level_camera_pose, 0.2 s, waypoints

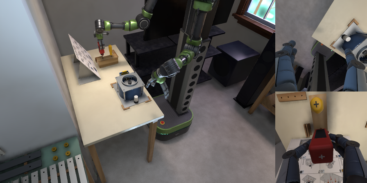R -321 864 1417, 0 100 0, 43 0 -90, 35, tips 0 -26 144, 12 26 147, -12 26 147. L 129 828 830, 0 100 0, -81 -1 58, 126, tips 0 75 146, 12 -74 146, -12 -74 147. Base. Camera 1867, 0 71 70, 100 -1 0
R420716604500600500543500410035t500500500i500500500m500500500 L532707458500600500419499558126t500500500i500500500m500500500 B500500500

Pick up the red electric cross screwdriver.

R420708604500600500543500410020t500533485i500472489m500473490 L532707458499600500419499558126
